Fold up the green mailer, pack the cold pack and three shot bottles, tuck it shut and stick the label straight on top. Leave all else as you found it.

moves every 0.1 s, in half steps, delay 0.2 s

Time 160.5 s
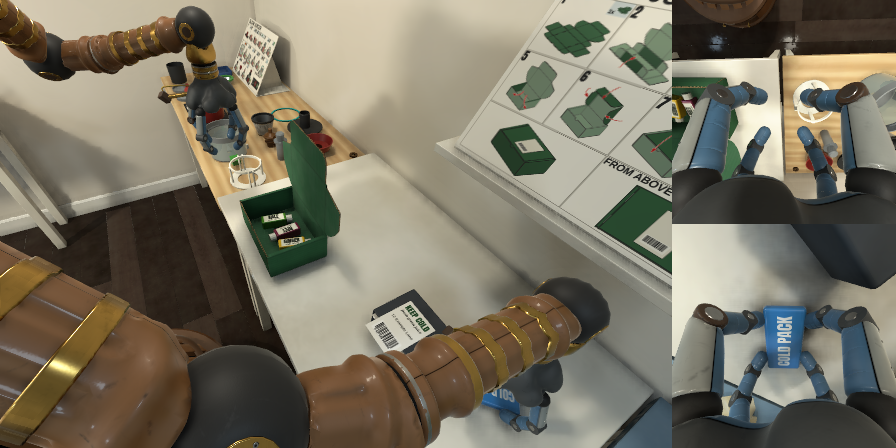C544 R578660306500600500589500545075t500452677i548503677m503547677r453497677e483566266 L423620456500600500404500529070t500545679i545500679m500455679r456500679e321571468

Rm494488496
Ri485491495m493488496r513507496
hold
Ri485489495
hold
Ri485488495m492488496r513508496
hold
R497490499
R497476499i485487495m490488497r513509496
R497460499
R497446499
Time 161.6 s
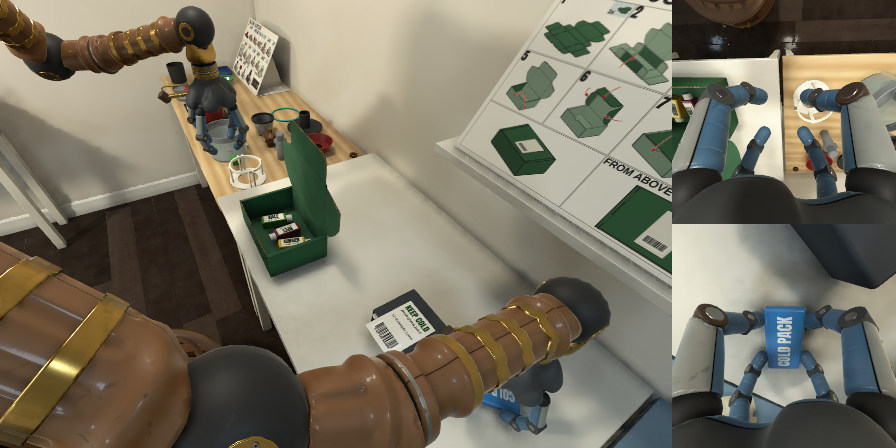C544 R577659306500600500589500545074t500452678i548503677m503546677r453497677e483566266 L423620456500600500404500529070t500545679i545500679m500455679r456500679e321571468

R497452499
R497476499i485486495m489488496r513510496
hold
hold
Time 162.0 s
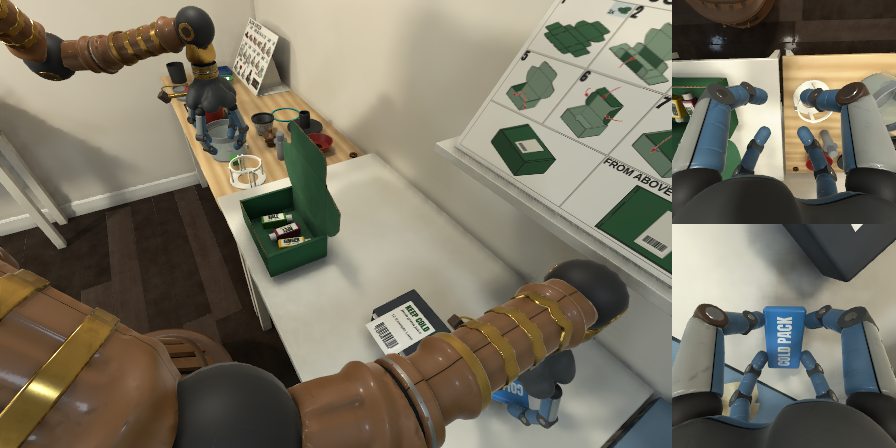C544 R577650306501600500589499545075t500452678i548502677m503546677r453497677e482566263 L423620456500600500404500529070t500545679i545500679m500455679r456500679e321571468

Rm488488496r514511496
R487484499502502499500 Lt500496500i495500500m500505500r504500500
R468460496504504500500
R442442501507508501500m487487496 Lt500496500i495500500m500505500r504500500
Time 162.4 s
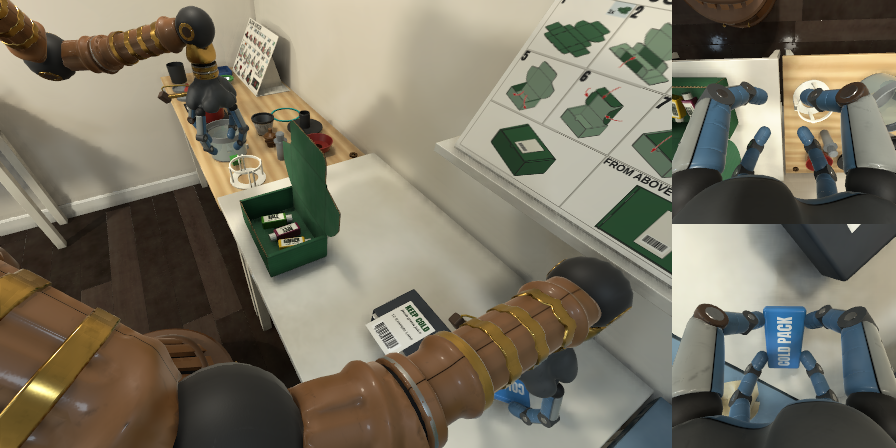C544 R577650306500600500589500545075t500452678i548502677m503546677r453498677e482566263 L423620456500600500404500529070t500545679i545500679m500455679r456500679e321571468

R418434516507512501500e446538465 Lt500496500i495500500m500505500r504500500
R404440535507514501500m486487496r514512495e441544480 Lt500496500i495500500m500505500r504500500
R398452552507514501500e442546501 Lt500496500i495500500m500505500r504500500
R397470568506514504500e445546519 Lt500496500i495500500m500505500r504500500
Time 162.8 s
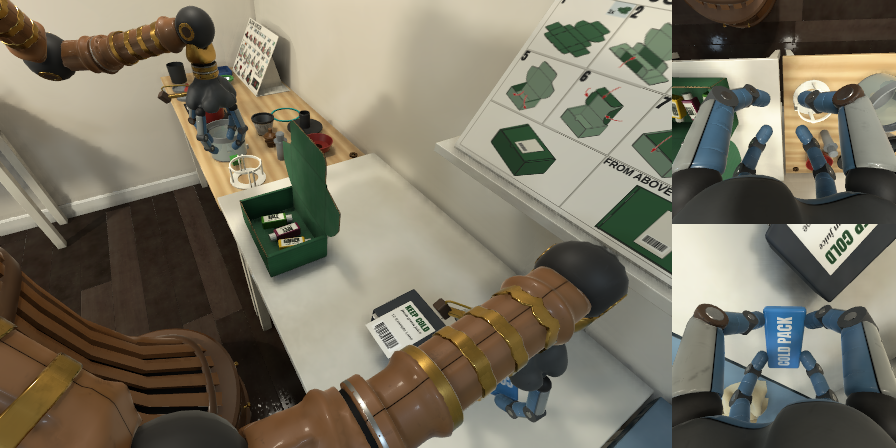C544 R566639307501600504592497540075t500452678i548502677m503546677r453498678e473573255 L423620456500600500404500529060t500540679i540500679m500461679r460500679e321571468

R395482576503514503500e447546529 Lt500496500i495500500m500505500r504500500
R394490576502514504500e444546537 Lt500496500i495500500m500505500r504500500
R393494574503516501500m487487495r514513495e439544541 Lt500496500i495500500m500506500r504500500
R393498574503516501500e432544544 Lt500496500i495500500m500506500r504500500
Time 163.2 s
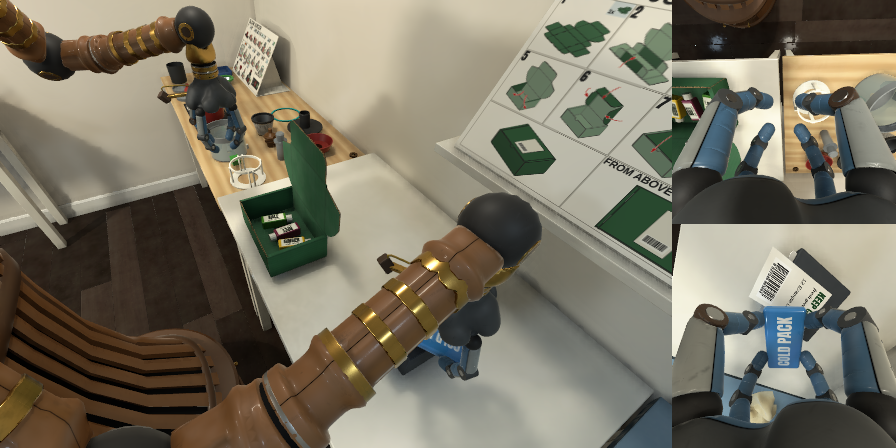C544 R544631320502600509595496529075t500452678i548502677m502547678r453498678e458584257 L423620456500600500404500529049t500535679i534500679m500466679r464500679e321571468

R390500573503518501500e426544551 Lt500496500i495500500m500506500r504500500
R392502573502520499500e422542556 Lt500496500i495500500m500506500r505500500
R394500572502520499500e417538560 Lt500496500i495500500m500506500r505500500
R395498574502520499500e418530563 Lt500496500i494500499m500506499r505500500
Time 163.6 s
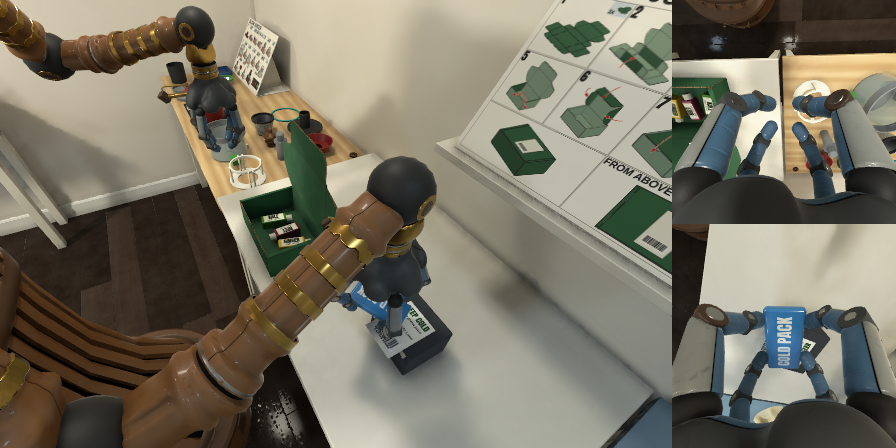C544 R521630336504599510598495517075t500452678i548502677m502546677r453498678e442595267 L423620456500600500404500529037t500530679i528500679m500473679r469500679e321571468

R399498578502520499500e426522565 Lt500496500i494500499m500506499r505500500
R403498583500520500500e444514557 Lt500496500i495500500m500506500r505500500
R407496588498520501500e473506538 Lt500496500i496500500m500505500r505500500
R416496588498518501500e517498510 Lt500496500i496500500m500505500r505500500
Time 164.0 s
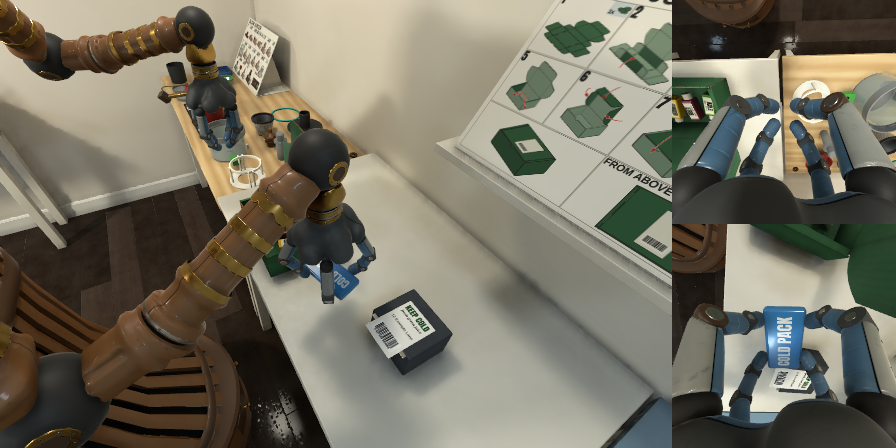C544 R499630353507599511600493501075t500452678i548502677m502546677r453498678e422602281 L423620456500600500404500529026t500525679i522500679m500480679r474500679e322571468

R427498584498516501500e566488487 Lt500496500i495500500m500506500r505500500
R436498578498514501500e595478483 Lt500495500i495500500m500505500r505500500
R443498575499512503500e602472500 Lt500495500i495500500m500506500r505500500
R447498575500512504500e600468516 Lt500495500i495500500m500506499r506500500
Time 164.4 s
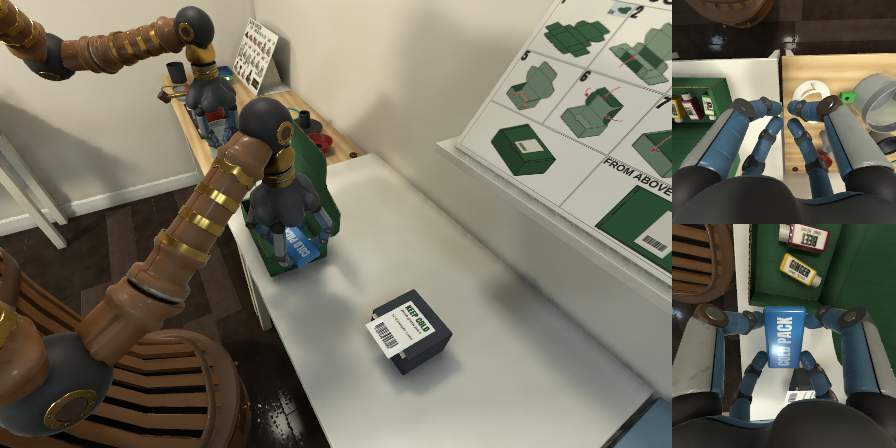C544 R480629372509599508599492486075t500452678i548502677m502546677r453498678e424602285 L422620457500600500404500529015t500520679i517500679m500485679r480500679e322571468

R452500575500512504500e599464532 Lt500495500i495500500m500506500r506500500
R462504578499510503500e597456543 Lt500495500i494500499m500505499r506500499
R471508580501510502500e595448555 Lt500495500i493499499r507500499
R492530569502508504500e581450546 Lt500494500r508499499
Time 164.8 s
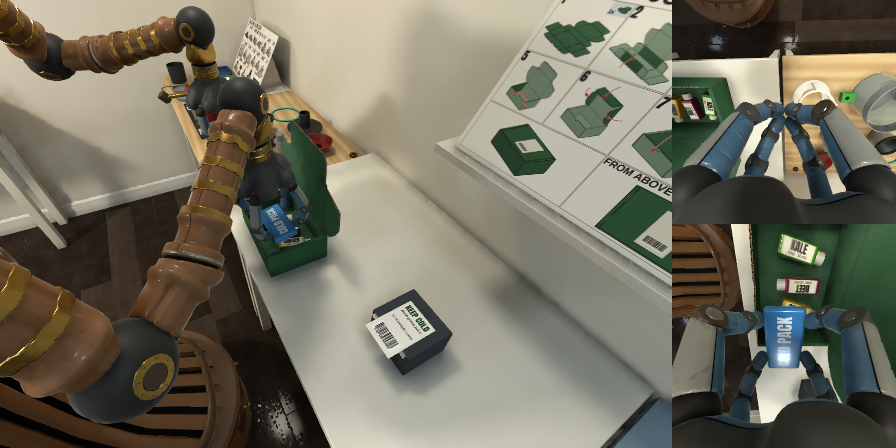C544 R468630389508600505597493476075t500452678i548502677m502546677r453498678e446595289 L423620456500600500404500529005t500514679i513501680m500490680r485500680e322571468

R522564547e543470525 Lt500494499
R529576522e509494507 Lt500495498i491500496m500508496r508499496
R517568504e491506495 Lt500494496i489500494m500510495r510500494
R506552498e488510492 Li489500495
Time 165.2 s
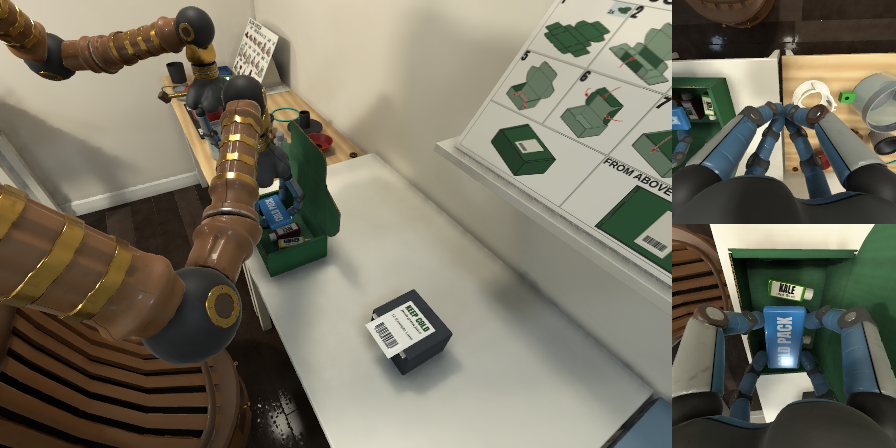C544 R466638404508600502595493471075t500452678i548502677m502546677r453498678e461586299 L423620457500600500404500529002t500511681i512500682m500490681r487500682e322571468

R503536497e491506493 Lt500494497
R500520496502500499500e497504497
R501506497 Li490501494m500509495r509500495
Lt500495497m500508495
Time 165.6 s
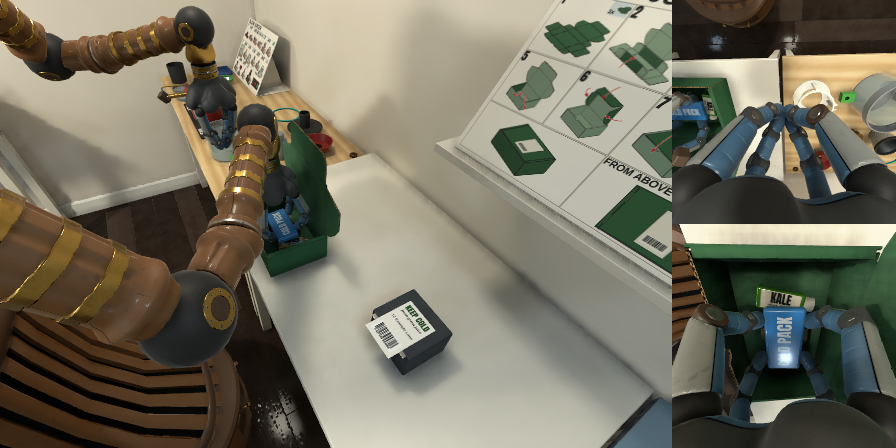C544 R468650405507600503596494471075t500452678i548502677m502546677r453498678e459587299 L423620456500600500404500529001t500511680i511500682m499490681r488500681e321571468

Li491501495
R498498496 Li491501495r509501495
Lm499508495
Lr508501495
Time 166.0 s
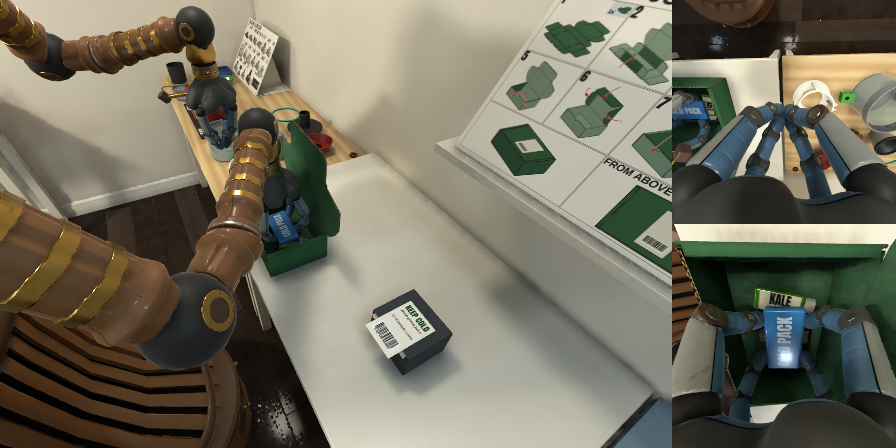C544 R468651405507600504595494471075t500452678i548502677m502546677r453498678e459587298 L423620456500600500404500529001t500511680i511500681m499490681r488500681e322571468

R499498494 Lt500495497
Li492501495m499507496
Lr508501496
Lm500507496
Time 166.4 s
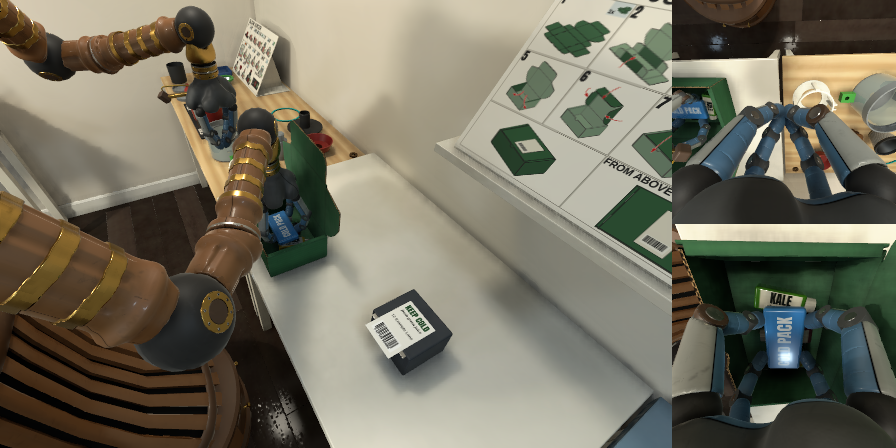C544 R468651405507600504595494471075t500452678i548502677m502546677r453498678e459588298 L423620456500600500404500529001t500511680i511500681m499490680r488501680e322571468

Lt500496497
Rt501508498i489492497m492490497r510507497 Li492500496
Rt500502499i497497499m497497499r503503499
Rt500499500i501500500m500501500r499500500 Lm500506496r507501496
Rt500499500i501499500m500502500r499501500
Rt500498500i502499500m499502500r498501500
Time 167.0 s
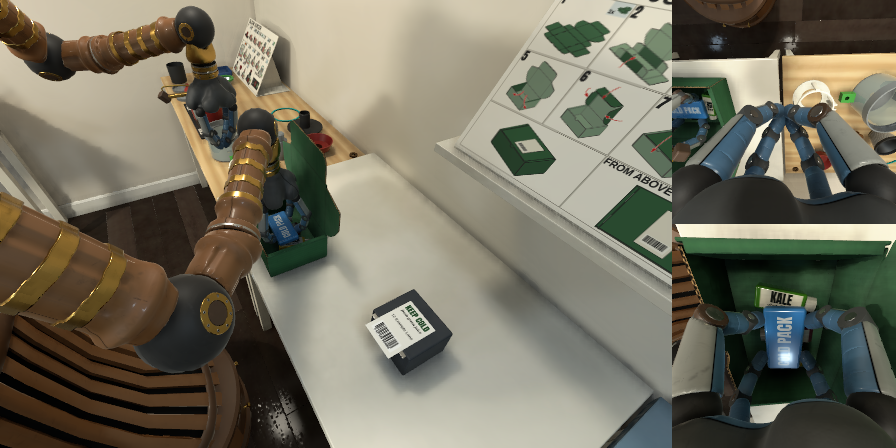C544 R468651404507600504595494471075t500452678i548503678m503547678r453497678e459588298 L423620456500600500404500529001t500511679i511500681m499490680r488501680e322571468

Rt500498500i502499500m499502500r497501500 Li493501496m499506497
Rt500493500i507498500m498508500r492502500
Rt500492501i508497501m497510501r491503501
Rt500494501i506497501m498508501r493502501 Lr507502496
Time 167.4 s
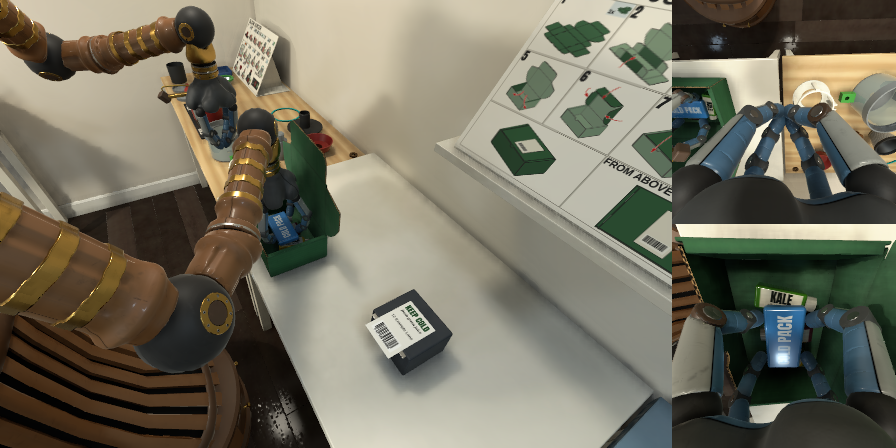C544 R468651404507600504595494471081t500449678i551503678m503550678r450497678e459588298 L423620456500600500404500529002t500511679i511500680m499490679r488501680e322571468

hold
Rm499501500 Lt500496497
Rr500501500 Li493500496
R499492498
R499466498 Lr506501496
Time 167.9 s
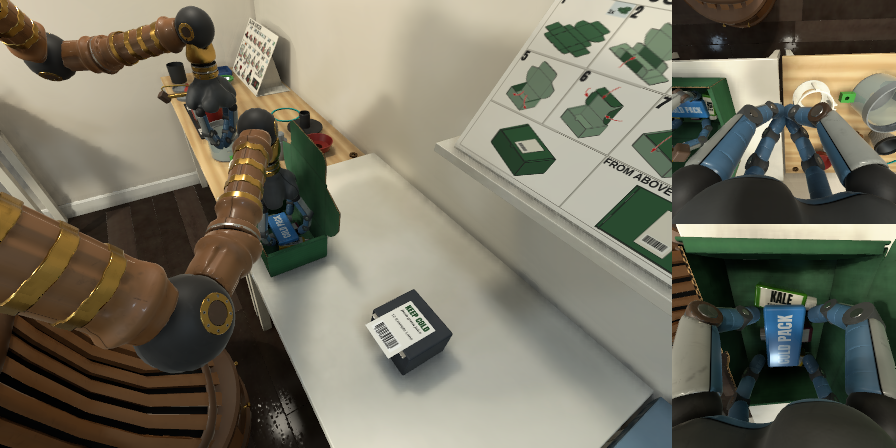C544 R468651404507600504595494471096t500442679i558500679m500558679r442499679e459588298 L423620456500600500404500529002t500512679i511501680m499490679r488502680e322571468

R494438496 Lt500496498m500505497
R479416487e514490503
R468408481e514490503 Li494500497
R478422485e517488508 Lm499505497
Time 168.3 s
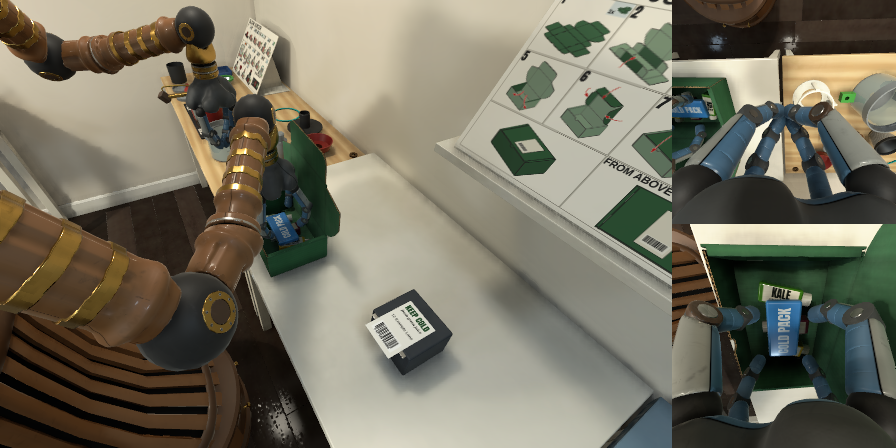C544 R467642404507600504595494471096t500442679i558500679m500558678r442500679e460587298 L423620456500600500404500529002t500512679i511501680m499491679r487502680e322571468

R493446494e517486514 Lt500499499i499500499m499500499r502501499
R499472498
Li499499499
Lr503501499
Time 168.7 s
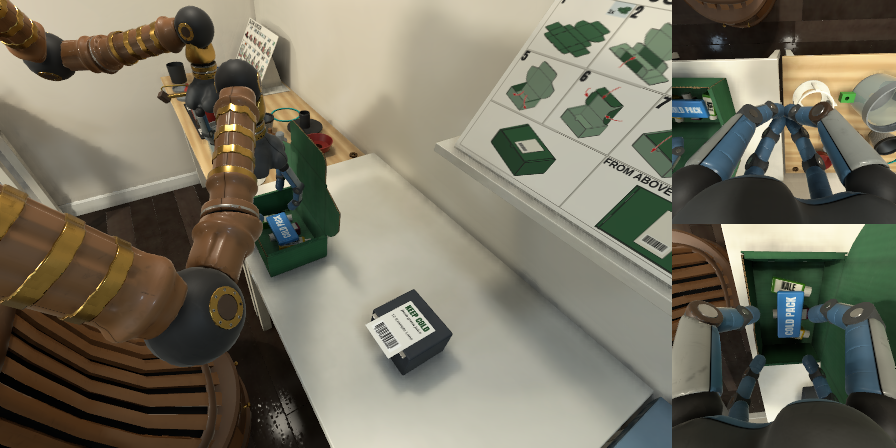C544 R464627402508600504595494471096t500442679i558500679m500558678r442500679e462585298 L423620456500600500404500529003t500512679i512501680m498490679r487502680e322571468

Li498500499
Lt500501500i500500499m499500500r501501499 B499501500
Lt500501498i497501497m499502497r503501497 B490504500
R499498498 B476510500
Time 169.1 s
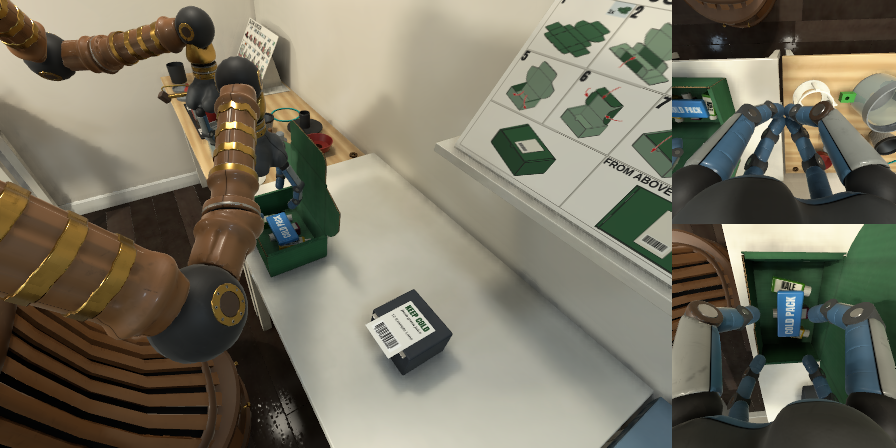C544 R464627402507600504595494471096t500442679i558500679m500558678r442500679e463585299 L423620456500600500404500529004t500513679i512500680m498489679r487502680e322571468

B463516500
Li497500498r503501498 B456520500
Lm499502499 B455520500
Li497500498 B460518500
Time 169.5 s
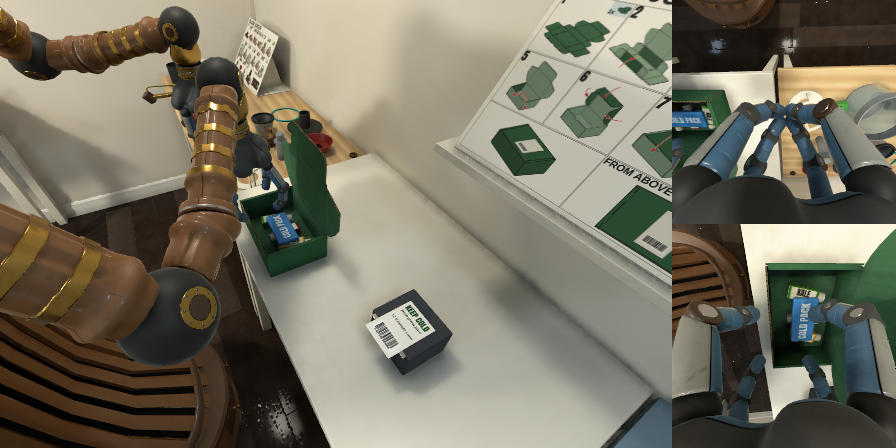C544 R452627401507600504595494471096t500442679i558500679m500558678r442500679e453585298 L411620455499600500404499529006t500514677i511501678m498489677r487503678e311571467

B472512500
B488505500
hold
Li497501498
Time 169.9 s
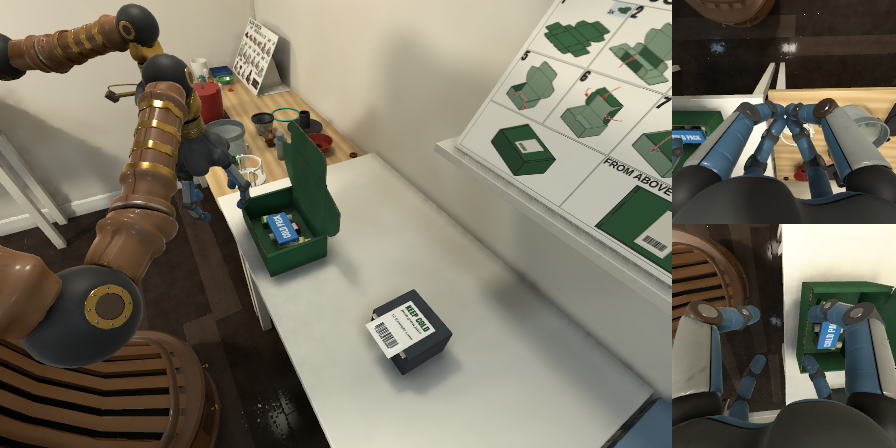C544 R433626400508600504595493471097t500442679i558500679m500558678r442500679e434585297 L392620454501600500404501529005t500514677i511501678m497490677r487503678e293571466

hold
hold
Li496501499
hold
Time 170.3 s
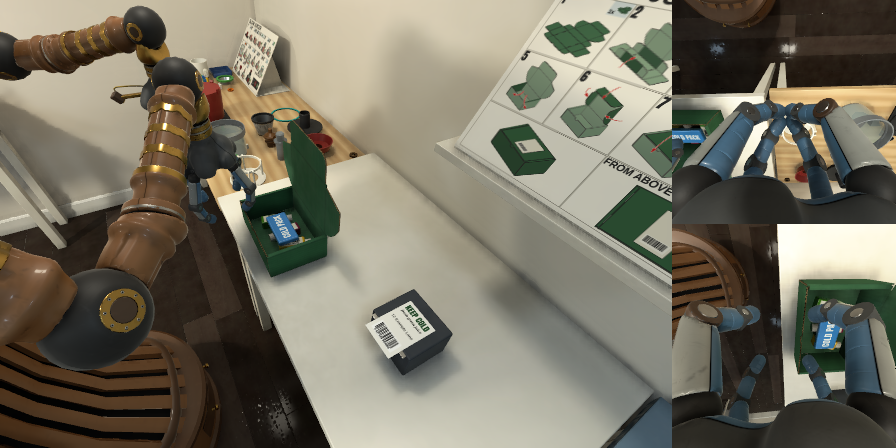C544 R436627400507600504595494471096t500442679i558500679m500558678r442500679e434585297 L395620454499600500404499529005t500515677i511501678m497490677r487503678e294571466

hold
hold
hold
hold
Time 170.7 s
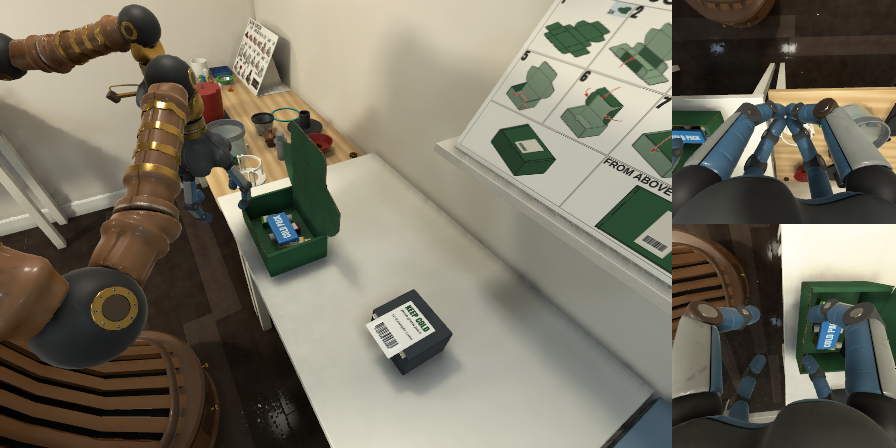C544 R434627400508600504596494471097t500442679i558500679m500558678r442500679e434585297 L393620454500600500404500529006t500515677i511502678m497490677r487504678e292571466

hold
hold
Lt500498499
hold
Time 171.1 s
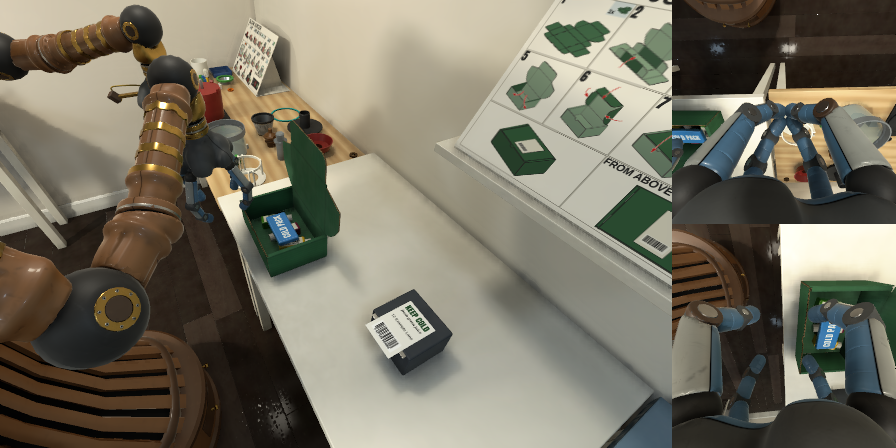C544 R435627400507600504595494471097t500442679i558500679m500558678r442500679e434585297 L394620454500600500404500529006t500515677i511502678m497490677r487504678e293571466

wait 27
Lt500497500
hold
hold
Lt500498499
hold
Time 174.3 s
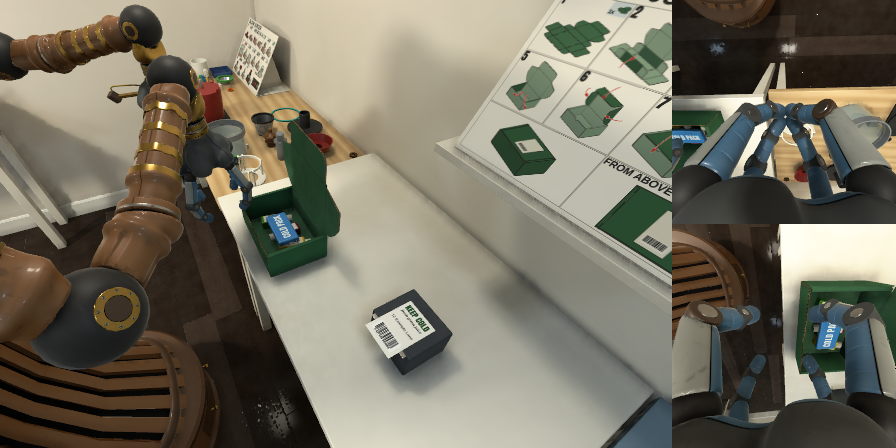C544 R435627400507600504595494471097t500442679i558500679m500558678r442500679e434585297 L394620454500600500404500529005t500514678i511501679m497489677r487503678e293571466

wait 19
R518492481498476501500 L523486483499512498500e529468538
R537486464498452501500 L548472471501526497500e559432577
R545484459499444503500 L568464462501536497500e588428578
R540484461497446503500 L581462456499540498500e601450552
R541482463499446503500 L589458453499544498500
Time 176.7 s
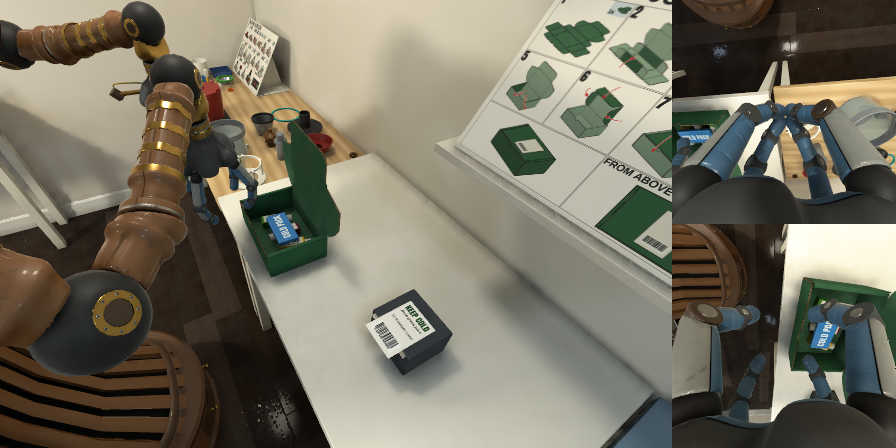C544 R439625397507600504599494488097t500442679i558500679m500558678r442500679e438582293 L399617452501600500407501538005t500514678i511501679m497489677r487503678e299564474

R541480463499442503500 L597456452501550497500
R542480460498440501500e547456458 L602454454500552496500
R542480462500438500500e549452457 L604452453500550496500
R542480462503438501500e544452455 L604450453500550496500
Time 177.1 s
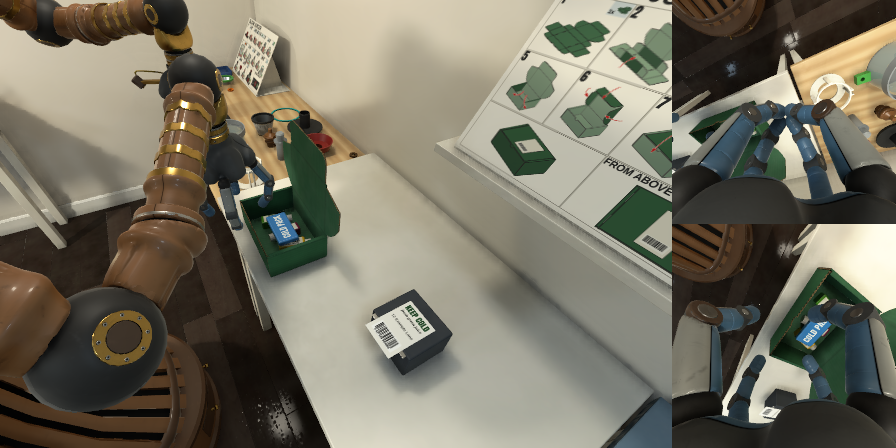C544 R448622389503600505595495531097t500442679i558500679m500558678r442500679e448575284 L419609443501600500425501566005t500514678i511501679m497489677r487503678e323554483

R543480464503440501500e538452457 L604448453502550495500
R541478465502440499500e535452459 L601446452504550494500
R540478466504438498500e533452460 L599444451504550494500
R540478467504438498500e530452459 L598444454504550494500
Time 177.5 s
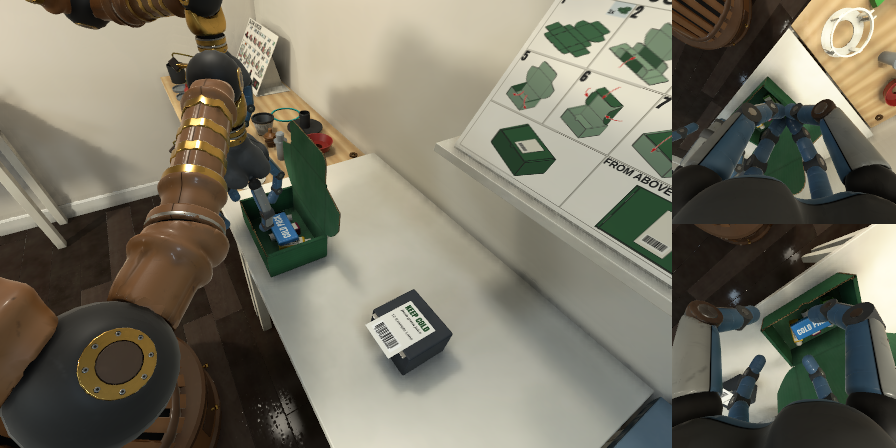C544 R458618382501600507570494571097t500442679i558500679m500558678r442500679e457565273 L442598433503600500456501590005t500514678i511501679m497489677r487503678e350543484

R542478467504440498500e527452462 L599444453506550493500
R542478467506440498500e523454462 L598452455506550493500
R540478467506438498500e521454463 L598462460507550495500
R540476467506438498500 L586472467506544498500
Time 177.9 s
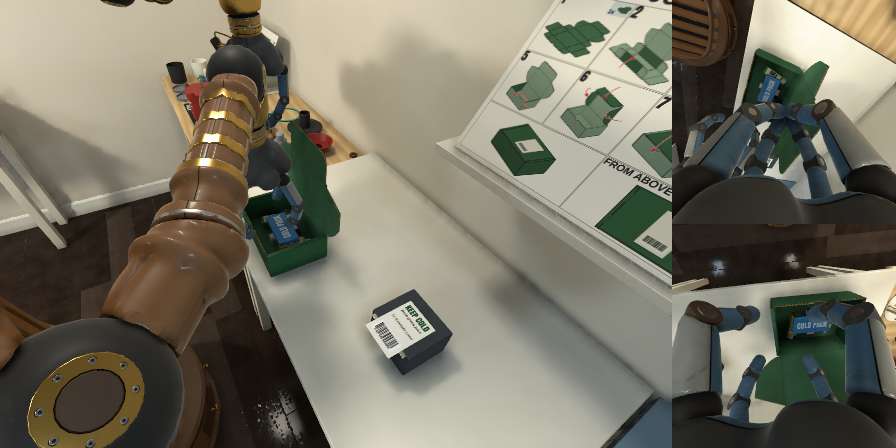C544 R467614375498600510530491595097t500442679i558500679m500558678r442500679e464554264 L465586423506600502493499600005t500514678i511501679m497489677r487503678e374529479

R540474467505440496500 L567484478506534499500
R541474469507440495500 L539494490504520500500
R541474469507438495500 L513496499502508499500
R541474469508438494500
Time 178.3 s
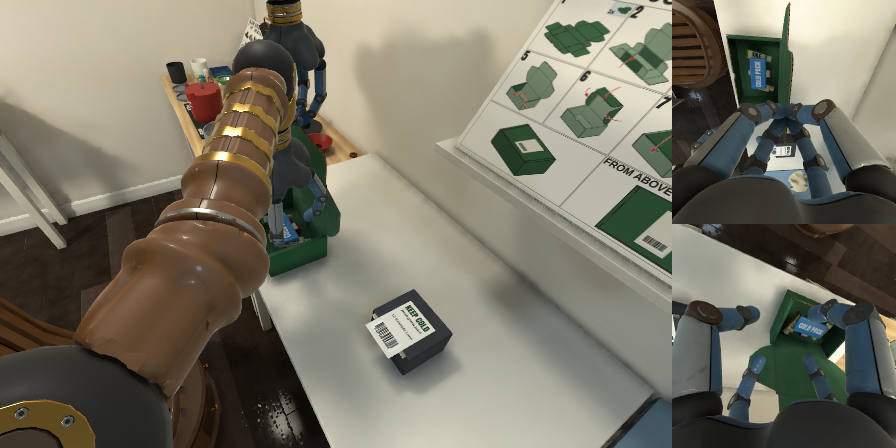C544 R477609368495599513483487598097t500442679i558500679m500558678r442500679e468544255 L484580415507600504526495596005t500514678i511501679m497489677r487503678e391519469

R540472467508440494500e510458472
R540472467508440492500e509458475
R542474467508440492500e506464478
R543476468508442492500e505470481
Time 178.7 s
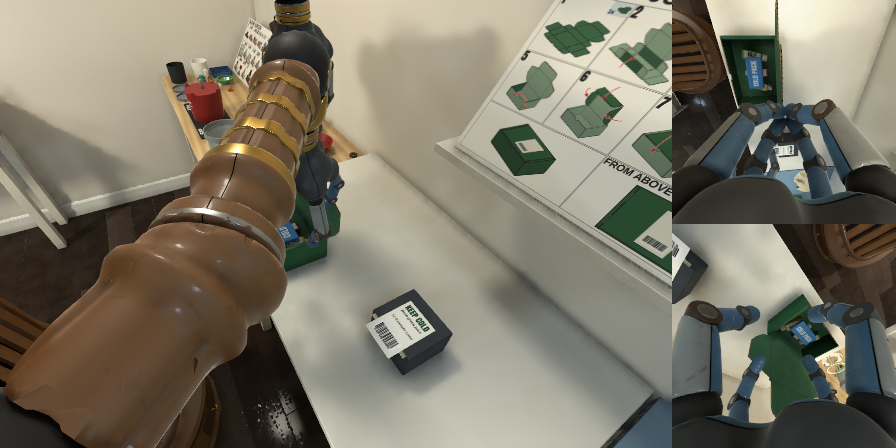C544 R486603361493598516440483578097t500442679i558500679m500558678r442500679e469536247 L486580415507600504529494595005t500514678i511501679m497489677r487503678e393519468

R541474469508444492500
R528480479507458495500
hold
hold
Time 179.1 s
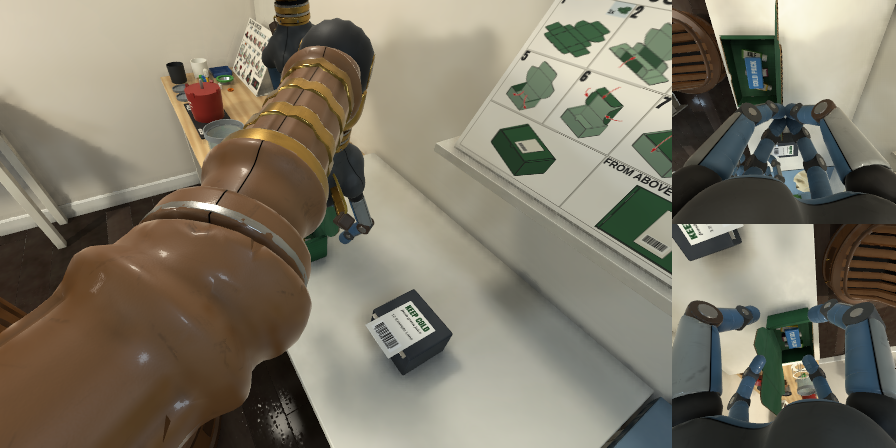C544 R496598354491598518411483543097t500442679i558500679m500558678r442500679e470528242 L486580415507600504529494595005t500514678i511501679m497489677r487503678e393519468

R496498502499500498500 L496500502
hold
hold
L495500504
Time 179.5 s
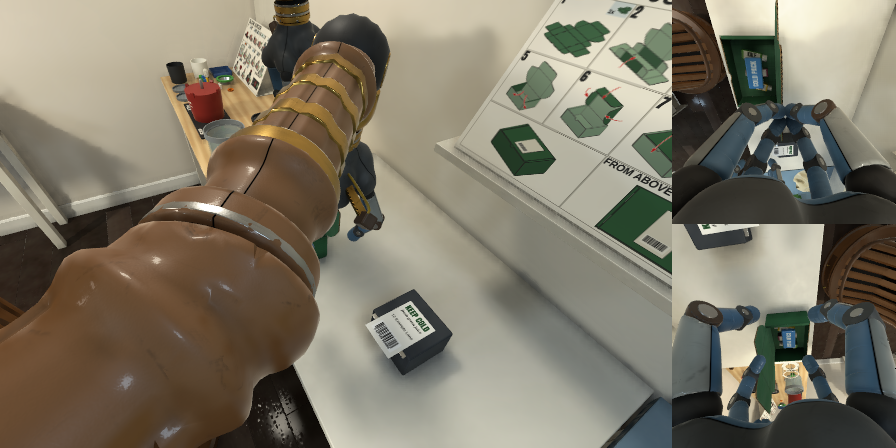C544 R498597353490598519408484536097t500442679i558500679m500558678r442500679e470528241 L486580415507600504529494595005t500514678i511501679m497489677r487503678e392519468

hold
hold
hold
hold
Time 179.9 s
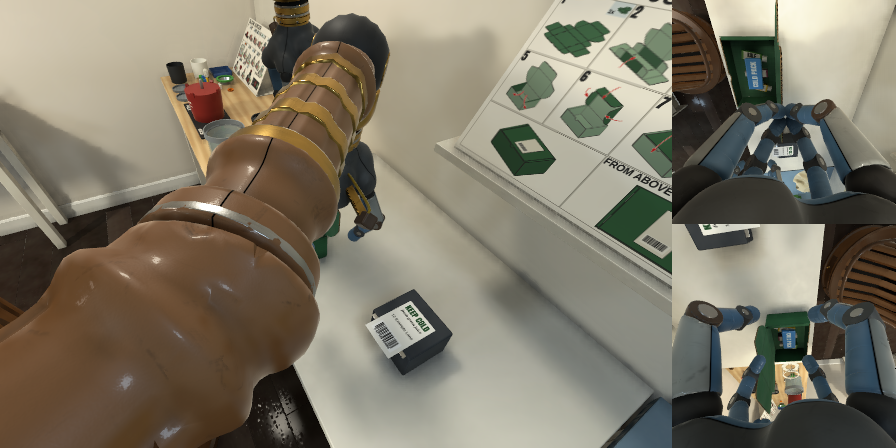C544 R498597353490598519408484536097t500442679i558500679m500558678r442500679e470527241 L486580416507600504529494595005t500514678i511501679m497489677r487503678e392519468

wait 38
Rt500502500i498500500m500498500r502500500 L494516501499500498500
Rt500508500i493500500m500493500r507500500 L491532499
Rt500512500i488500500m500489500r512500500 L491534499
Rt500512500i488500500m500489500r512500500 L493524499501500497500e499506498
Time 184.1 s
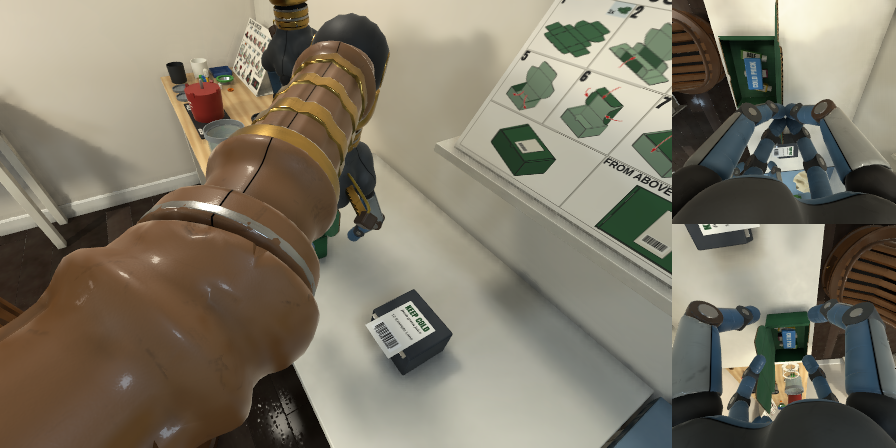C544 R498597353490598519408484536095t500443679i557500679m500558678r443500679e470527241 L486583415508600504529494595005t500514678i511501679m497489677r487503678e392520468

Rt500511500i488500500m500489500r512500500 L478514490504500494500
Rt500505500i495500500m500491500r505500500 L462504482506500489500
Rt500504500i495500500m500496500r505500500 L454504479505500487500t500496498i494499497m501505498r507500497
Rt500501500i499500500m501500500r501500500 L451508477507500486500r508499496
